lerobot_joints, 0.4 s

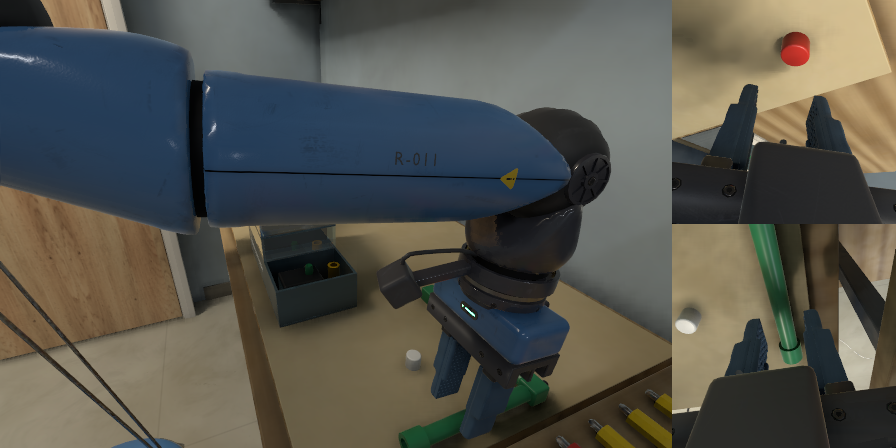R joints 5 27 56 0 -90 -5, 557 -257 61, -13 0 -99, 0 -100 0, 32. L joints 13 -3 98 -14 -73 -146, 475 357 91, 30 30 -91, -71 70 0, 42. Torso joints 754. Base. Camera 373 -419 347, 33 85 -42, 93 -37 -2
{"right_j1.pos": 4.7, "right_j2.pos": 26.5, "right_j3.pos": 56.2, "right_j4.pos": -0.5, "right_j5.pos": -89.8, "right_j6.pos": -4.6, "right_grip.pos": 34, "left_j1.pos": 12.8, "left_j2.pos": -3.5, "left_j3.pos": 98.2, "left_j4.pos": -13.6, "left_j5.pos": -73.5, "left_j6.pos": -146.1, "left_grip.pos": 45, "t1.pos": 754.5, "forward.pos": 0.0, "left.pos": 0.0, "turn_left.pos": 0.0}

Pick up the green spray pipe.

{"right_j1.pos": 4.6, "right_j2.pos": 27.1, "right_j3.pos": 53.5, "right_j4.pos": -0.5, "right_j5.pos": -87.7, "right_j6.pos": -4.5, "right_grip.pos": 34, "left_j1.pos": 12.8, "left_j2.pos": -3.4, "left_j3.pos": 98.2, "left_j4.pos": -13.7, "left_j5.pos": -73.5, "left_j6.pos": -146.0, "left_grip.pos": 45, "t1.pos": 754.5, "forward.pos": -0.3, "left.pos": 0.0, "turn_left.pos": 0.0}
